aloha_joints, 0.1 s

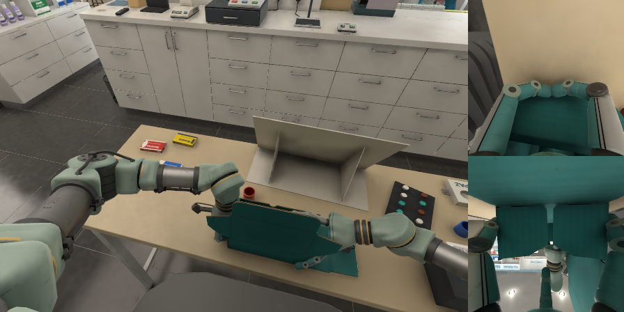R joints 49 49 -84 94 -52 38 17, 440 -82 63, 6 90 -43, -85 27 45, 142, tips 0 -79 146, 81 48 139, -58 33 149. L joints 61 31 -89 104 -141 96 78, 403 102 8, -10 -7 -99, 83 55 -12, 10, tips 0 16 131, 4 4 133, -14 -8 131. Torso joints 481. Base. Camera 105 18 668, 68 16 -71, 23 -97 0
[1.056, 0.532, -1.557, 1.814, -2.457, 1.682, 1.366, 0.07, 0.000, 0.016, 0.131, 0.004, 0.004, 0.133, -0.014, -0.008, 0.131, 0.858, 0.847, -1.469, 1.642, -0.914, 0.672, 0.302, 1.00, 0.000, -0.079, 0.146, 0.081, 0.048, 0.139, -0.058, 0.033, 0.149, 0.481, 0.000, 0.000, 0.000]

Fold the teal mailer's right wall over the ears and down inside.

[1.055, 0.531, -1.554, 1.814, -2.455, 1.677, 1.364, 0.07, 0.000, 0.019, 0.131, -0.002, 0.000, 0.130, -0.015, -0.008, 0.131, 0.852, 0.843, -1.465, 1.642, -0.909, 0.668, 0.301, 0.91, 0.001, -0.073, 0.148, 0.072, 0.042, 0.144, -0.058, 0.034, 0.149, 0.481, 0.000, 0.000, 0.000]
